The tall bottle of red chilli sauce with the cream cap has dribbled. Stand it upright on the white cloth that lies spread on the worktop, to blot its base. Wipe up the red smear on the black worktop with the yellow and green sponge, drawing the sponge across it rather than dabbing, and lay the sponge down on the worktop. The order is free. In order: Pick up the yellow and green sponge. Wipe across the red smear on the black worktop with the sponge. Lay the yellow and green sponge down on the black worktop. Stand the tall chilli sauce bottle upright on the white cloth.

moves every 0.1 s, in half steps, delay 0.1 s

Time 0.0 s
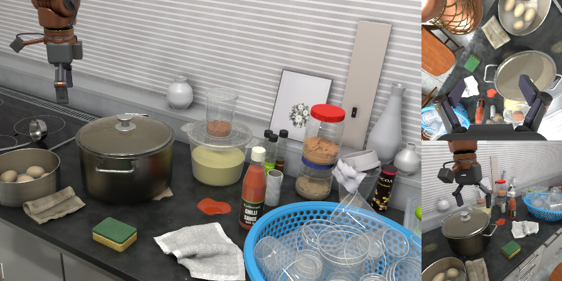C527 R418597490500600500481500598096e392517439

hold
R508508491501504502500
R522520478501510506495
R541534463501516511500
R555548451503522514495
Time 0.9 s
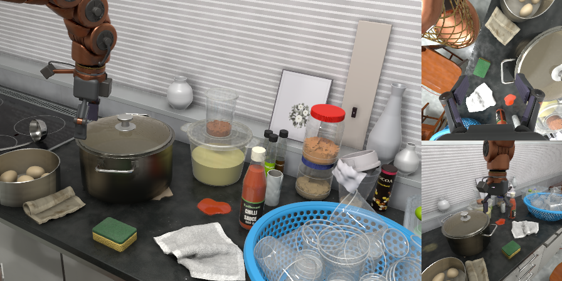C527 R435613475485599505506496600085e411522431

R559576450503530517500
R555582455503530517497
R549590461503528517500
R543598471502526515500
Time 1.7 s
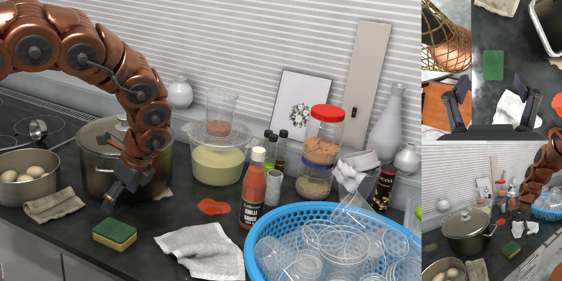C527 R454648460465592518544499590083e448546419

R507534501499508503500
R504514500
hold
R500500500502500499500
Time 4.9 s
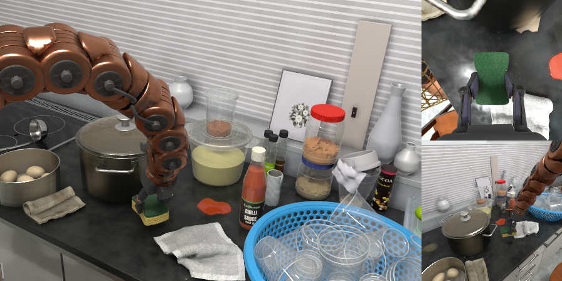C527 R470661474477591535584501554048e457558424

R552498530501538497500
R553498532499536498500
R555498533500536500500
R558502534502538499500
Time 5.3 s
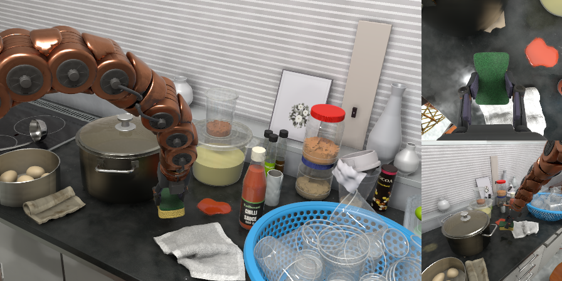C527 R481660480488591540596500529048e458559428

R558502534501538497500
R561504534501538497500
R564508535502538499500
R564508535502538499500
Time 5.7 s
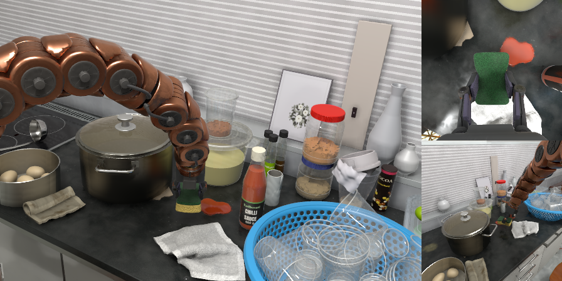C527 R496661489500591542600501498048e460562434

R564506535501536497500
R558508534499534498500
R557510532499532498500
R556518526501524497500
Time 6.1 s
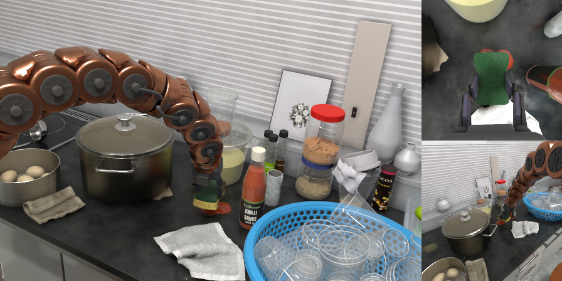C527 R509663496511591540596501472048e463568442

R553534516501516497500
R544538509502508499500
R532530505
R519518501
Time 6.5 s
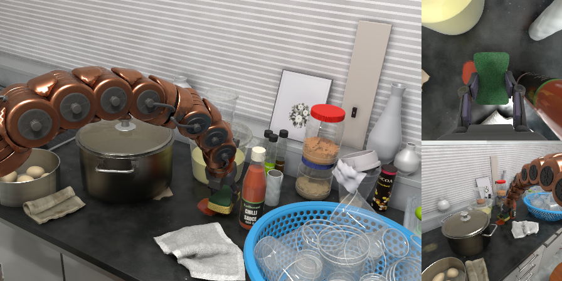C527 R519669500515591539593501463048e468578446

hold
hold
hold
hold
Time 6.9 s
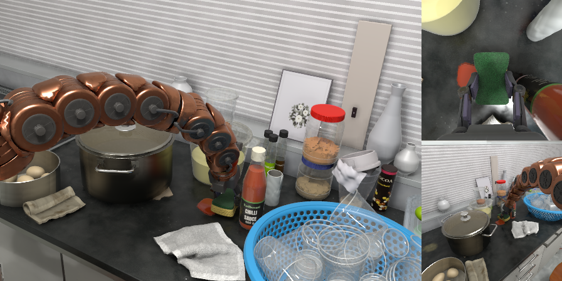C527 R520670500515591539593500463048e470580446

R500514500
R500528500
R500530500
R499522498
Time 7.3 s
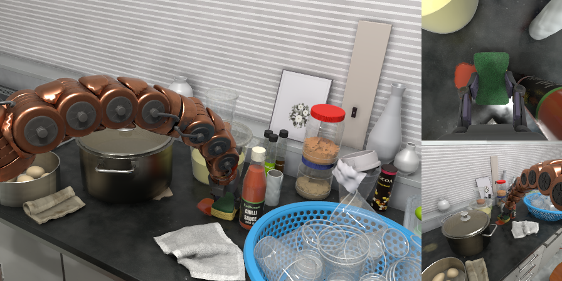C527 R520674500515591539593500463048e470583446

R496516500
R490514503
R486512503
R484510504
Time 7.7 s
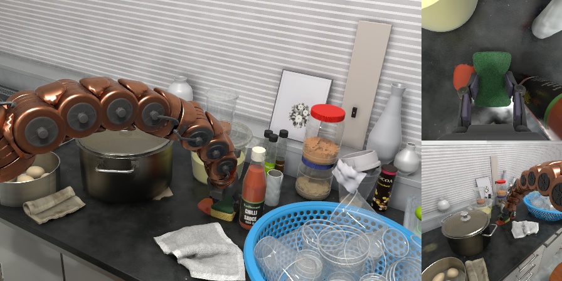C527 R520676500516590539593500463048e470584447

R482508505
R483506507
R483506507500500500500
R484506509
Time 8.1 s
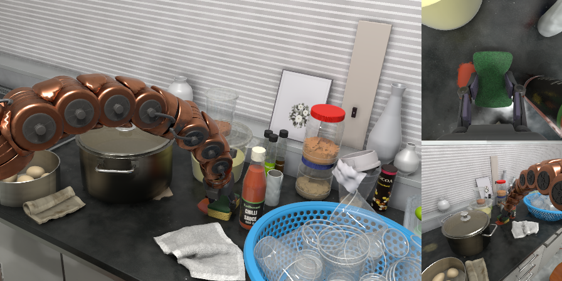C527 R517676501516590539593500463048e469583447

R482506508
R482506508
R482506508
R483508507
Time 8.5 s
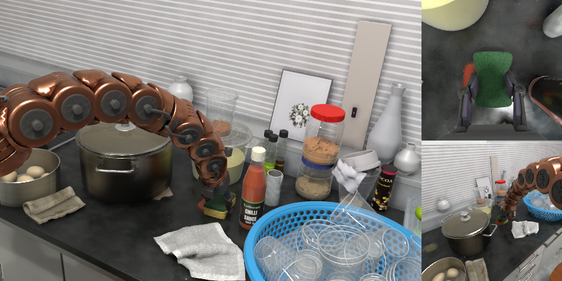C527 R514676502517590540593499462048e466582449

R482508505
R482506505
R482506505
R483506507
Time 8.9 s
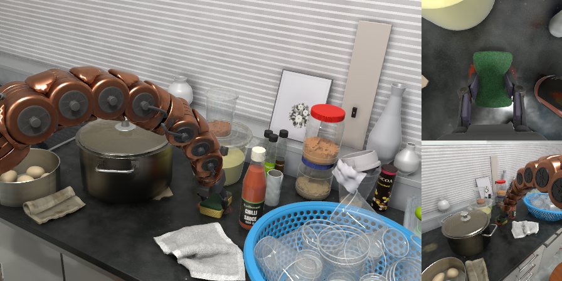C527 R511676503517590540593499462048e465581450

R483506507
R483508507
R483508507
R483506507
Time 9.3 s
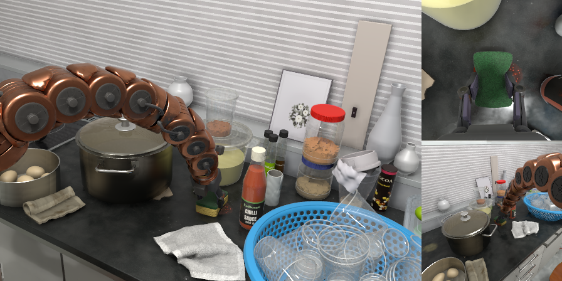C527 R509676504517590540593499463048e463580451

R483506507
R485504506
R487488505
R487472505
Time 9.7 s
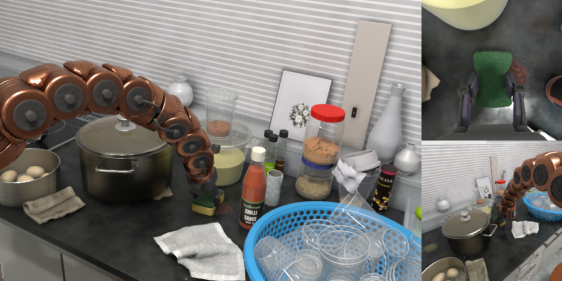C527 R506676506517590539593499463048e461579452

R474474510
R459488517
R457506518
R468518513
